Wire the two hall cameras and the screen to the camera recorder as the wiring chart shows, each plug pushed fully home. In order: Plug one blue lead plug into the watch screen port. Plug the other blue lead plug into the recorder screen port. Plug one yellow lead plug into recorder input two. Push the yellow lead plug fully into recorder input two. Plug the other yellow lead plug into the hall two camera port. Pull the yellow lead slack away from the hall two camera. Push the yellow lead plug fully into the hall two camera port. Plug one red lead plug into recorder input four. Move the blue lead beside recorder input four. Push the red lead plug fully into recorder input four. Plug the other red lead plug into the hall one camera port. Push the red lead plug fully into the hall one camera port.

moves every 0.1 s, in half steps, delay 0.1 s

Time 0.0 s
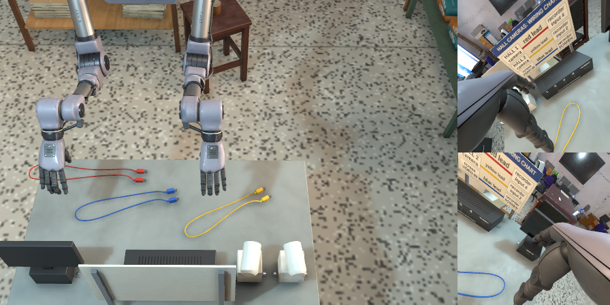C554 R367831469500600500499500400096t515488623i526605624m505606625r484606622l460602603e380806569 L480833469500600500501500600096t515512623i526395624m505394625r484394622l460398603e469807569

hold
Rm500498500
Rm500481499r501490501l500498501
Rm500456485r504458494l505476507
Rm500444462r505437467l511447495
Ri500499500m500457456r504448447l512439467
Rm500481468r501476456l507460453
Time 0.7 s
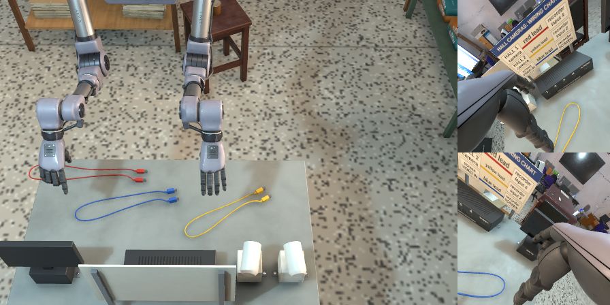C554 R367831469500600500499500400077t515488623i526605624m505553601r488551604l469562607e380806569 L480833469500600500501500600096t515512623i526395624m505394625r484394622l460398603e469807569

Rr500495478l502488465
Ri500501500m500499494r500499493l499501484
Ri500499501m500500495r500500495l500501494
R499502503499502498500t500503501i499492501l500500496 L507498505497502495500
R497506504500504496500t500507501i499488501 L517494514490508487500
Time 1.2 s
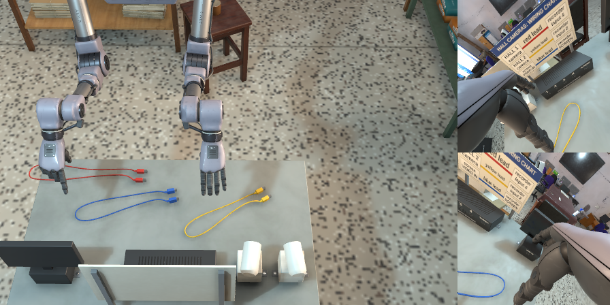C554 R367831469500600500499500400071t515488623i526604625m505543575r489540567l473538561e380806569 L480832469500600500501500600096t515512623i526395624m505394625r484394622l460398603e469807569

R494510510501504493500t500510501i499488500 L528490526483512477500
R493514513500506488500t500511501i499489500 L535486533476516470500
R492518514499508487500t500510500i499490500 L538484540472520463500
R490520515499510487500t500511500i499489500 L543484545471520457500
R491518517498510485500t500511500i499489500 L542482547469520453500
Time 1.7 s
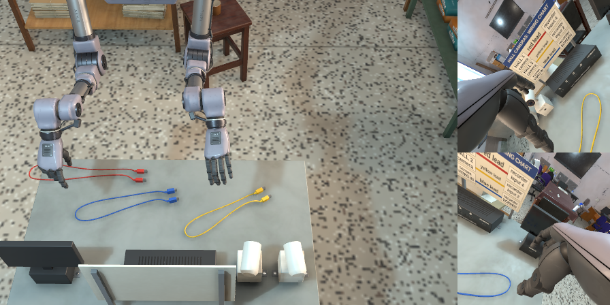C554 R366834472509600499493500400047t515502625i524585626m505544574r489540566l473537560e377808572 L490829476524595479517517597096t515512623i526395624m505394625r484394622l460398603e469811581

R491520517500510484500t500511500i499489500 L539480549470520450500
R489520517500510484500t500511500i499489500 L535476551472520449500
R489518517498510485500t500509500i499493500 L533474550472518449500
R491518517498510485500t500508500i500495500 L528472551471518448500
R492520518500510484500t500508500i500496500 L523470554473518447500
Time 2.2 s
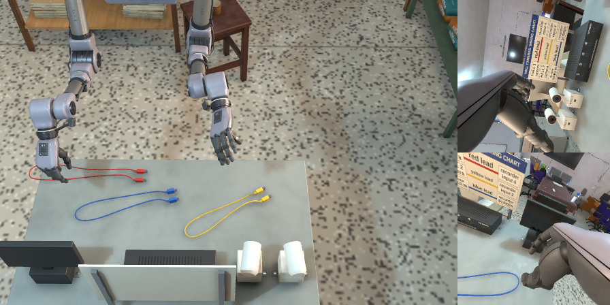C554 R364839476523597497484501401024t515518625i523570626m505544574r489540566l473537560e370811578 L500821488555567450544528585096t515512623i526395624m505394625r484394622l460398603e470814605

R491518517500510484500t500502499i499494499r500500499 L517466555474520446500
R490518519500510484500t501515497i499482495m500500498r500500497l500501498 L512464555477520446500
R490518519500510484500t500501500i500501500m500499500r500500499l500501500 L506460556477520446500
R490520519500510484500t500501500i500501500m500500501r500500501 L499458556477520446500
R491518517500510484500t499497501i501510502m500500501l500500501 L492458555479522445500
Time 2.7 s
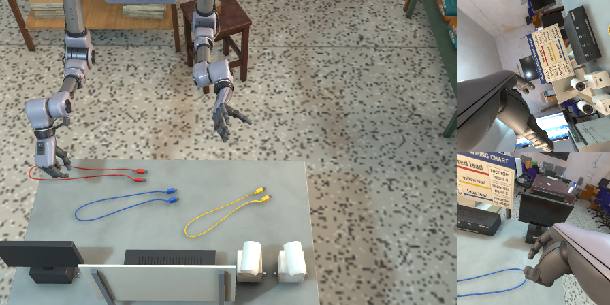C554 R362844481537593495476504403008t516528623i522560624m505543574r489540565l473538559e364813585 L504810501566523428570518569096t515512623i526395624m505394625r484394622l460398603e475811628

R492518518500510484500i500504501 L485456556479522445500
R491518521501510486500 L478458556482524446500
R490516519501510486500 L473456554482524448500
R491516517500510484500 L470456553482526446500
R490518519500510484500 L466454553482528446500
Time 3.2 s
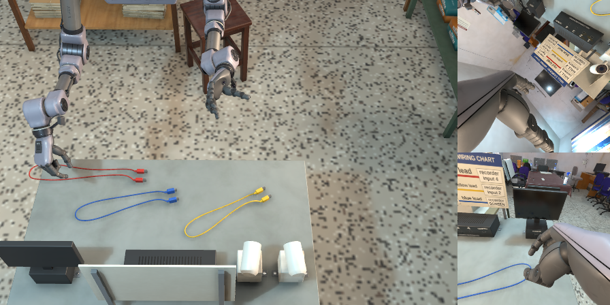C554 R360848486549587492468509406014t515526624i522567626m505543574r489540566l473538559e357813593 L499797516549480415585490552096t515512623i526395624m505394625r484394622l460398603e486803647

R490516519501510486500 L465456549483526450500
R494514517499508487500 L468460541486522455500
R495512512499508489500 L472468532489518465500
R494508510501506493500 L476474527491514471500
R496506509502504495500 L483480519493510479500
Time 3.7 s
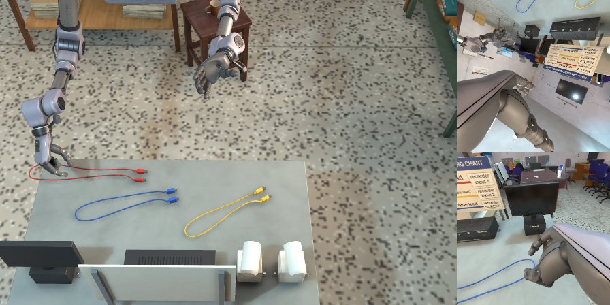C554 R359852490558580487462513409014t515526624i522567626m505543574r489540566l473538559e352813599 L489785527518455412584461537096t515512623i526395624m505394625r484394622l460398603e501792658

R496504505500502496500 L488486511494506485500
L492492507495504491500
hold
L500500500
hold
hold
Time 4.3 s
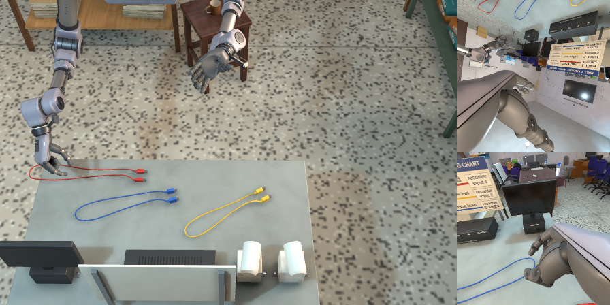C554 R358853491560579487461514409014t515526624i522567626m505543574r489540566l473538559e351813601 L487783529510450414582454535096t515512623i526395624m505394625r484394622l460398603e505789660

B499504505
B498513518
B496526535
R507502501 B493538551
B491546562
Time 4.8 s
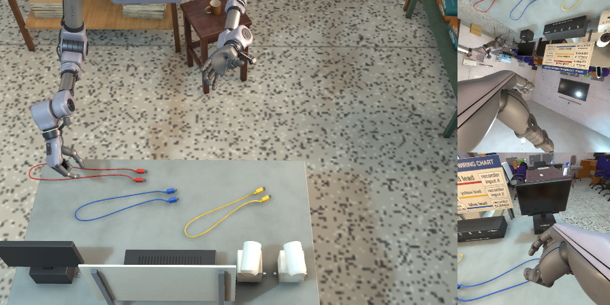C554 R374852487561579491467514407014t515526624i522567626m505543574r489540566l473538559e357813598 L499783535516450415579455541096t515512623i526395624m505394625r484394622l460398603e508789665

B489551567
B490550567
B491545560
B493535548
B495525533
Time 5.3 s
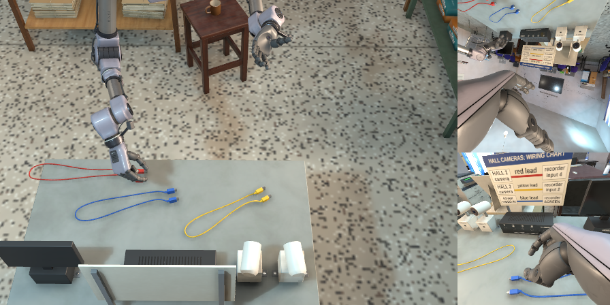C554 R429853486561579505490514402014t515526624i522567626m505543574r489540566l473538559e387813589 L540783560535450420568454558096t515512623i526395624m505394625r484394622l460398603e519789689

B498510514
hold
hold
hold
hold
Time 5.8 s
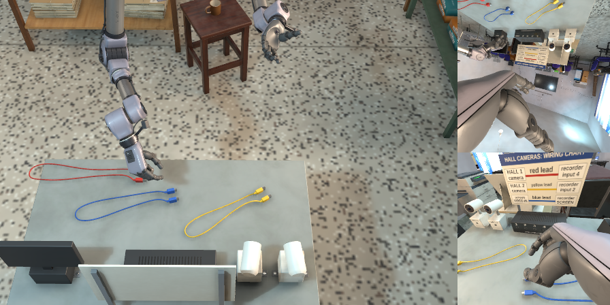C554 R438852487561579507494514401014t515526624i522567626m505543574r489540566l473538559e394813588 L546783566538450422565455561096t515512623i526395624m505394625r484394622l460398603e520789695

hold
hold
R500502500 L500502500
R500512500e500512500 L500512500e500512500
R500526500e500526500 L500526500e500526500
R500540500e500538500 L500540500e500538500
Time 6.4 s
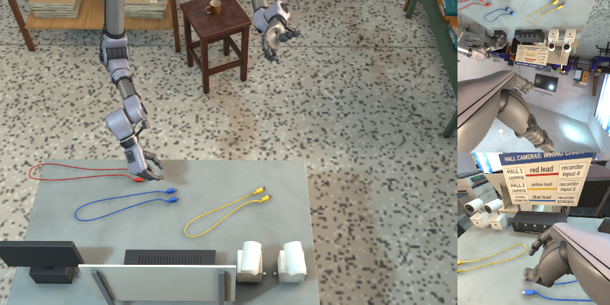C554 R438854487561579507494514401014t515526624i522567626m505543574r489540566l473538559e394814588 L546784566538450422565455561096t515512623i526395624m505394625r484394622l460398603e520790695

R500550500e503542501 L500550500e496544497
R500548500e502542499 L500548500e496544497
R500542500e500542500 L500542500e500542500
R500544500e500544500 L500544500e500544500
R500544500e500544500 L500544500e500544500
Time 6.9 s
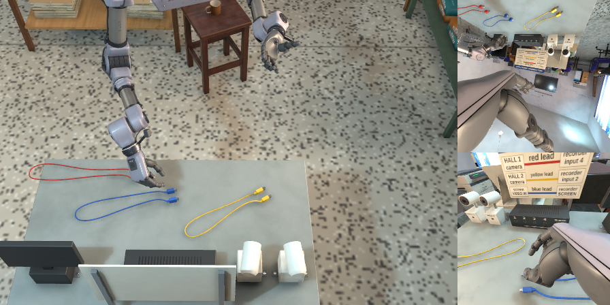C554 R438865487561579508494514401014t515526624i522567626m505543574r489540566l473538559e395824588 L546795566538450422565455561096t515512623i526395624m505394625r484394622l460398603e519800695

R500542500e500542500 L500542500e500542500
R500540500e500542500 L500540500e501540502
R500542500e500544500 L500542500e500542500
R500542500e500542500 L500544500e500542500
R500542500e500542500 L500542500e500542500
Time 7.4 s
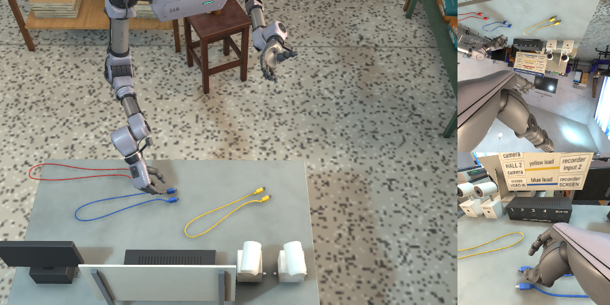C554 R439877487561579508494514401014t515526624i522567626m505543574r489540566l473538559e395836588 L546807566538450422565455561096t515512623i526395624m505394625r484394622l460398603e519812695

R500538500e500542500 L500538500e503540501
R500532500e497542499 L500532500e506540503
R500520500e497532499 L500520500e506528503
hold
hold
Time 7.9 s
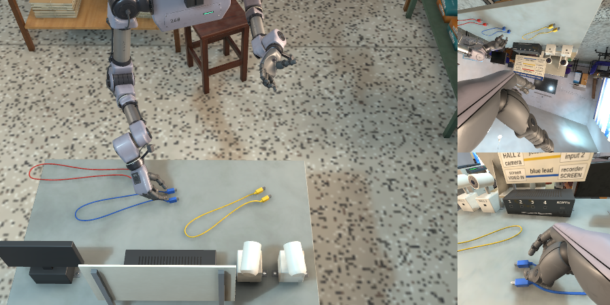C554 R438886487561579508494514401014t515526624i522567626m505543574r489540566l473538559e394846588 L546816566538450422565454561096t515512623i526395624m505394625r484394622l460398603e520822695

hold
hold
hold
R518518495
R534536490500502500500 L500500500
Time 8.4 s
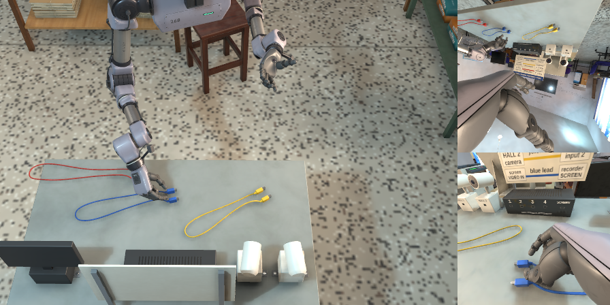C554 R439886487561579507494514401014t515526624i522567626m505543574r489540566l473538559e394846588 L546816566538450422565455561096t515512623i526395624m505394625r484394622l460398603e520822695

R531538490
R516534496
R502526499
R500520500
R502512499
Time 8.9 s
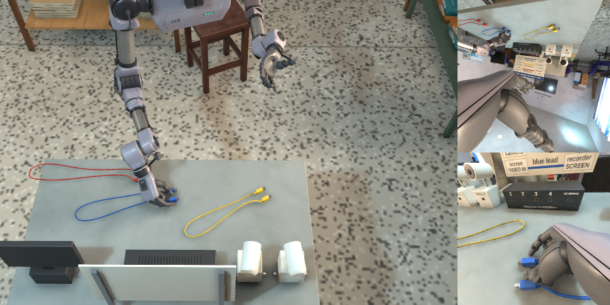C554 R444895485561579507493514401014t515526624i522567626m505543574r489540566l473538559e402847587 L546816566538450422565455561096t515512623i526395624m505394625r484394622l460398603e520822695

R500508500
hold
hold
hold
hold
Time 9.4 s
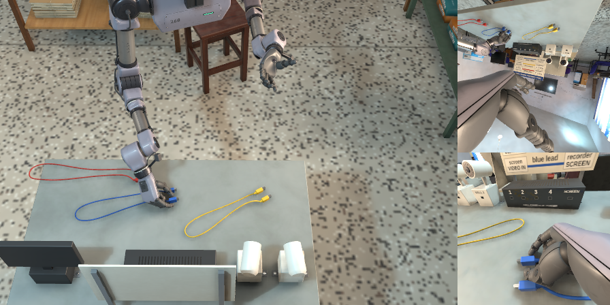C554 R444896485561579507493514401014t515526624i522567626m505543574r489540566l473538559e402847586 L546816566538450422565455561096t515512623i526395624m505394625r484394622l460398603e520822695

R503500501t500501500i500498500
Rt500505500i499495500
hold
Ri499495500
Rt500503500i499495500
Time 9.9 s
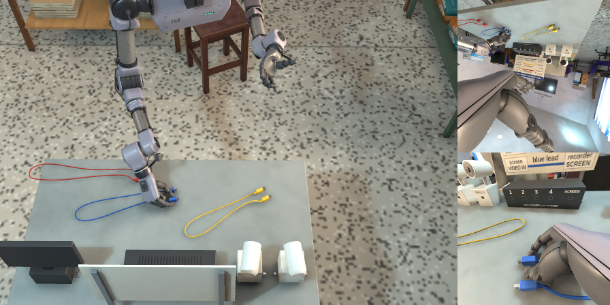C554 R444896485561579507493514401007t515531624i522562626m505543574r489540566l473538559e402847587 L546816566538450422565455561096t515512623i526395624m505394625r484394622l460398603e520822695

Rt500503500i499495500
Rt500503500i499494500
R500498500t500504500i499494500
R500496500t501500500i500498499
R500494500t501507498i499493497m500500499r500500499l500500499
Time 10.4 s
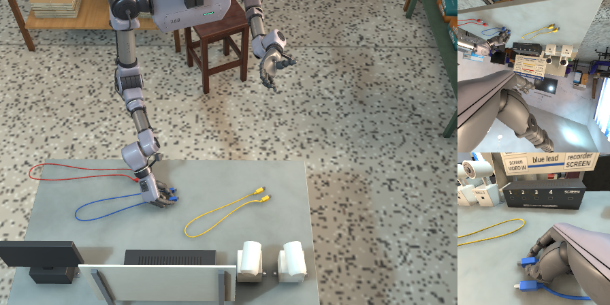C554 R444896485561579507493514401002t515533624i521557626m505543574r489540566l473538559e402847587 L546816566538450422565455561096t515512623i526395624m505394625r484394622l460398603e520822695

R500486500t502513496i499487494m500500497r500500497l500500497
R500474500t502518494i499484493
R500458500m500500497r500500497
R500446500i499483493m500500497r500500497l500500498
R500438500m500500497l500500498
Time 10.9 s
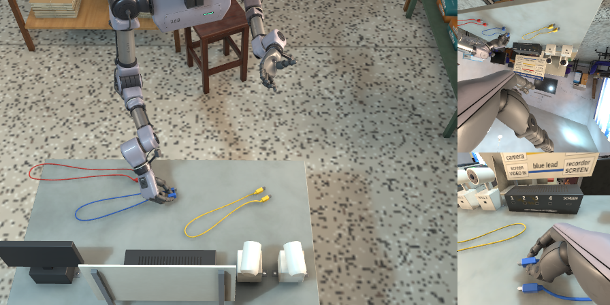C554 R444889485561579507493514401000t513535624i521555625m505544571r489540563l473538557e402847587 L546816566538450422565455561096t515512623i526395624m505394625r484394622l460398603e520822695

R500438500m500500497r500500497l500500498
R499448498m500500497r500500497l500500498
R501460497
R502476499m500500497r500501497l500501498
R500490500
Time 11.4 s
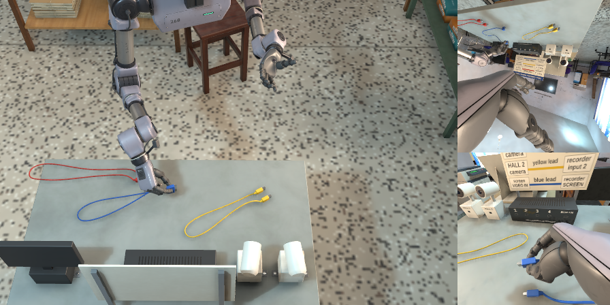C554 R444876485561579507493514401000t513535624i521555625m505544567r489540559l473538554e400847586 L546816566538450422565455561096t515512623i526395624m505394625r484394622l460398603e520822695

hold
R500500500t505517494m500501498r500501499l500501498
hold
hold
Rr500501499l500501500
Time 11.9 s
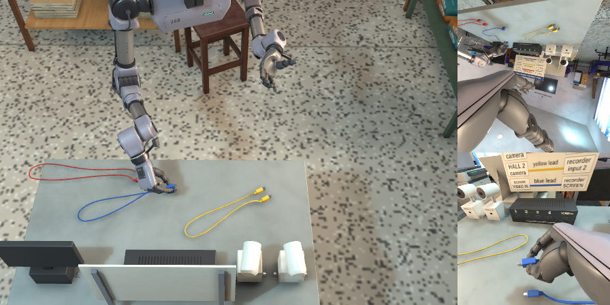C554 R444875485561579507493514401000t514535624i521555626m505545563r488542556l472540551e400847586 L546816566538450422565455561096t515512623i526395624m505394625r484394622l460398603e520822695

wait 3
B503494500
B509484500
B516471501
B522460502
B527451502
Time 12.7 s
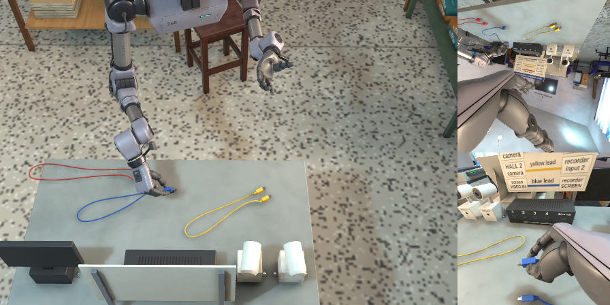C554 R440875481561579507493514401000t514535624i521555626m505545563r488543555l472541551e396847581 L542816561538451422565454561096t515512623i526395624m505394625r484394622l460398603e516822690

B530446502
B530447502
B528449503
B524457502
Rt506517494 B519466502
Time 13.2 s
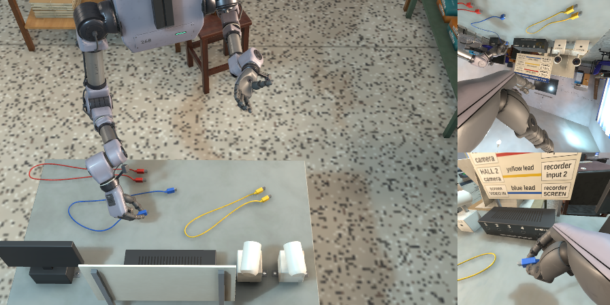C554 R420875456561579507494514401000t514535624i521555626m505545563r488543555l472541551e375847557 L521816538539450422565455561096t515512623i526395624m505394625r484394622l460398603e495822668

B512478501
B505491500
hold
hold
hold
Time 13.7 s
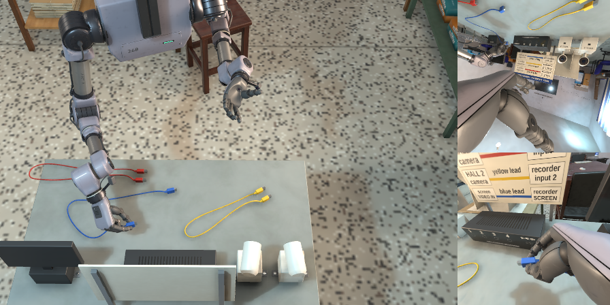C554 R413875448561579508494514401000t515535624i521555626m505545563r488543555l472541551e368847548 L514816530539450422564455562096t515512623i526395624m505394625r484394622l460398603e486822659

hold
hold
hold
hold
hold
R489502497509506495500
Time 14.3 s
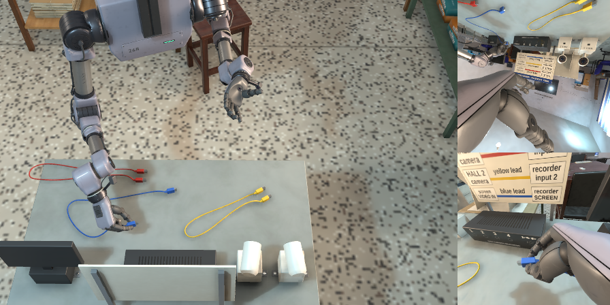C554 R413875448561579508494514401000t515535624i521555626m505545563r488543555l472541551e368847548 L514816530539450422564455561096t515512623i526395624m505394625r484394622l460398603e487822659

R476504495517512490500
R461504492524520486500
R451506491531524482500
R446508489538528479500
R439506486542532477500
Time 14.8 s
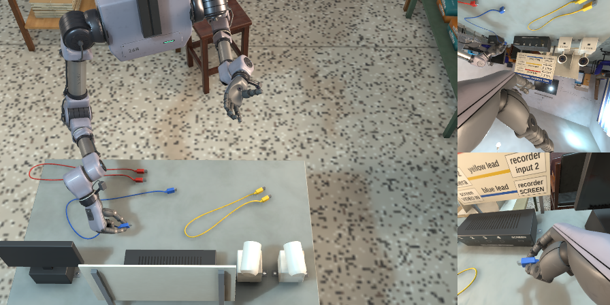C554 R408876447568572511485529405000t515535624i521555626m505545563r488543555l472541551e358845544 L514816530539450422565454561096t515512623i526395624m505394625r484394622l460398603e487822659

R438504487542532477500
R437504489545532477500
R436504492545534477500
R440504495543534478500
R441506496543534478500
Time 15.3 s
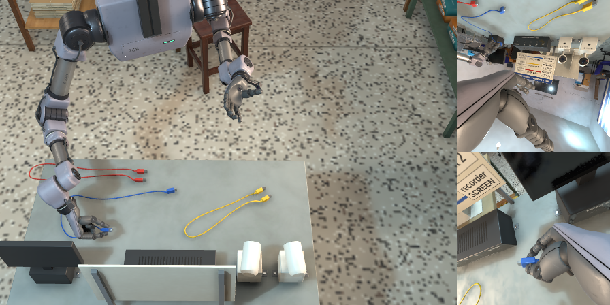C554 R391876444587549512471569434000t515535624i521555626m505545563r488543555l472541551e340836537 L514816530539450422565454561096t515512623i526395624m505394625r484394622l460398603e487822659

R442506498543534478500
R444506499543534478500
R444508502544534480500
R445510501542536481500
R445514501541536479500t503517494
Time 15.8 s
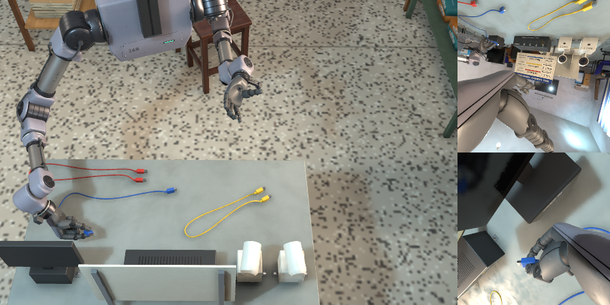C554 R376877443596527498473593477000t515535624i521555626m505545563r488543555l472541551e328827533 L514816530539450422565454561096t515512623i526395624m505394625r484394622l460398603e487822659

R447518500541538479500
R447518500539538480500
R449522499538538481500
R448526497538538481500
R454526496533534482500
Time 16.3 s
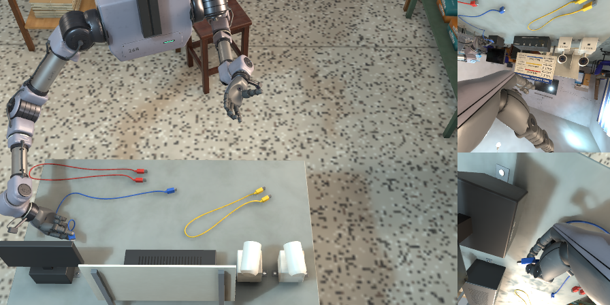C554 R363881442595515474488598516000t514535624i521555626m505545563r488543555l472541551e323822530 L514816530539450422565454561096t515512623i526395624m505394625r484394622l460398603e487822659

R460524495530532483500
R470520496523526487500
R477516497517520490500
R485512497512514493500
R489508497509510495500
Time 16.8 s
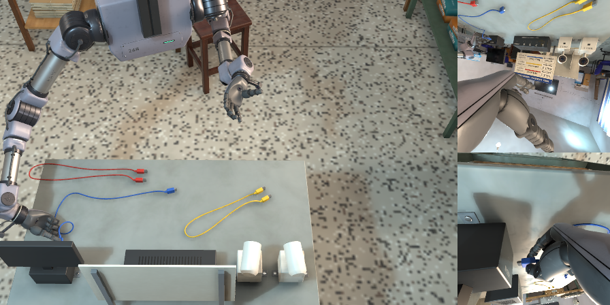C554 R352887440586511450513590543000t514535624i521555626m505545563r488543555l472541551e324821527 L514816530539450422565455561096t515512623i526395624m505394625r484394622l460398603e487822659

hold
R498502501
hold
R500500500
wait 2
R501500497497504502500
